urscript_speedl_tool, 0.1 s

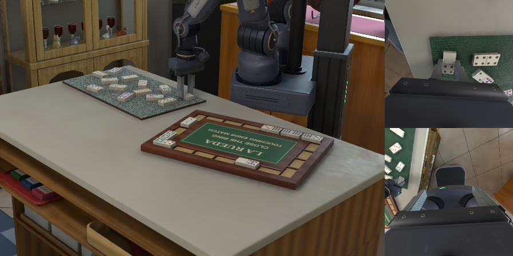R 64 397 2301, 0 100 0, 35 0 93, 110. L -5 687 1980, 0 100 0, -81 0 -58, 27. Base. Camera 713, 1 38 92, 100 -3 0

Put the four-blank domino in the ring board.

speedl(in_tool([0.000, 0.000, 0.000, 0.00, 0.00, 0.00]), a=5) # right
rq_move(0) # right
speedl(in_tool([0.025, 0.011, -0.084, 0.03, 0.00, -0.04]), a=5) # left
rq_move(221) # left
set_base([0.000, 0.000, 0.00])
